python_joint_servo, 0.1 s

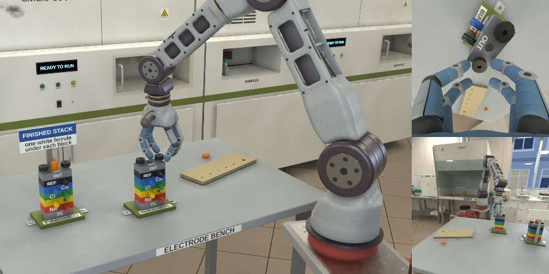R joints 45 26 106 -10 47 -1, 640 -401 155, -7 -11 -99, 80 -60 1, 32, tips 18 -24 146, 18 25 147, -18 23 146, -18 -23 147. Torso joints 398. Base. Camera 899 1036 699, -24 -91 -32, -97 25 3
arm.servo_j([0.787, 0.446, 1.850, -0.178, 0.826, -0.025])
arm.gripper.move(0.032)
arm.move_thumb(0.018, -0.024, 0.146)
arm.move_index(0.018, 0.025, 0.147)
arm.move_middle(-0.018, 0.023, 0.146)
arm.move_ring(-0.018, -0.023, 0.147)
torso.move(0.398)
base.move(0.000, 0.000, 0.000)

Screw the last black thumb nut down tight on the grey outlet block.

arm.servo_j([0.793, 0.432, 1.873, -0.146, 0.754, -0.555])
arm.gripper.move(0.031)
arm.move_thumb(0.018, -0.023, 0.146)
arm.move_index(0.018, 0.023, 0.147)
arm.move_middle(-0.018, 0.023, 0.147)
arm.move_ring(-0.018, -0.023, 0.146)
